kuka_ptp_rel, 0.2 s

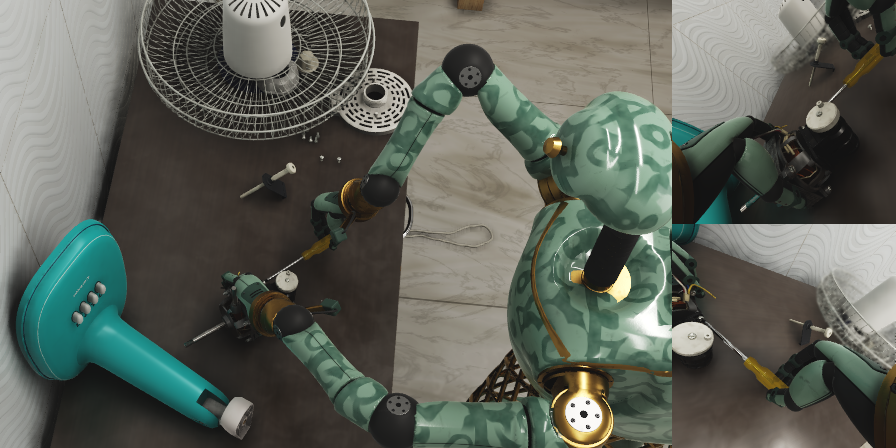R joints 133 24 28 114 82 46 -48, 422 -168 51, -2 26 -97, 69 -69 -20, 11, tips 13 26 105, 17 49 106, 3 50 105. L joints 92 10 73 62 92 29 -171, 531 -36 49, 13 -11 -99, -68 72 -17, 71, tips 3 1 103, 19 -84 106, 4 -81 105. Torso joints 568. Camera 373 714 1615, 2 -50 -86, -100 -9 3

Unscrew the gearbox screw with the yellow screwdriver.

R: PTP_REL {A1 -4.57, A2 8.02, A3 4.15, A4 -10.66, A5 20.28, A6 0.68, A7 -25.69}
R: GRIP(0.5)
L: PTP_REL {A1 -0.01, A2 -0.05, A3 0.01, A4 -0.04, A5 0.01, A6 0.01, A7 -0.01}
L: GRIP(55.9)
